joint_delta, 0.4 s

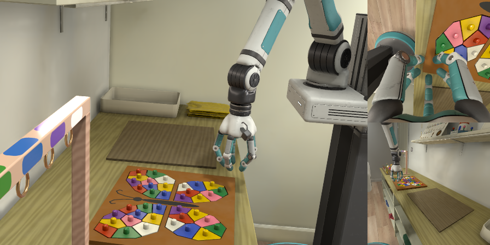R joints -47 31 117 1 32 92, 375 339 853, 0 1 -100, 69 -72 -1, 39, tips 0 -29 146, 26 -8 146, 16 22 146, -16 22 146, -26 -9 146. Torso joints 677. Base. Camera 493 1521 1313, 3 -96 -28, -100 -5 7

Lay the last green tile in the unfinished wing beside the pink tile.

R501374651500478498535t500482500i519494500m511516500r489516500l482494500 B500500500
